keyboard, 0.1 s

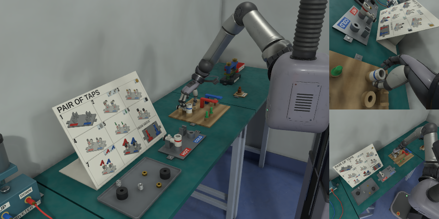R 102 570 1229, 0 100 0, -89 0 -46, 42, tips 12 12 105, 20 67 105, 5 67 105, -8 34 56. Base. Camera 639, -1 43 90, 100 3 0

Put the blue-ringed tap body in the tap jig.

> x9 thumb 0 1 0 index 0 -1 0
